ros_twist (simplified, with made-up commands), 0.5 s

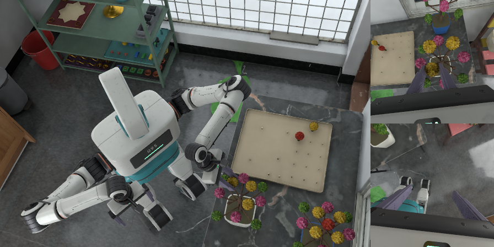R 300 -199 329, 0 0 -100, 0 -100 0, 128. L 458 152 304, 37 29 -88, 58 -82 -2, 40. Base. Camera 865 -186 1671, -47 23 -85, 63 76 -14

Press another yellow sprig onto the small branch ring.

right_twist: {linear: {x: 0.000, y: 0.000, z: 0.000}, angular: {x: 0.00, y: 0.00, z: 0.00}}
right_gripper: {position: 0.128}
left_twist: {linear: {x: 0.000, y: 0.001, z: 0.000}, angular: {x: -0.05, y: -0.01, z: -0.01}}
left_gripper: {position: 0.030}
cmd_vel: {linear: {x: 0.000, y: 0.000}, angular: {z: 0.000}}
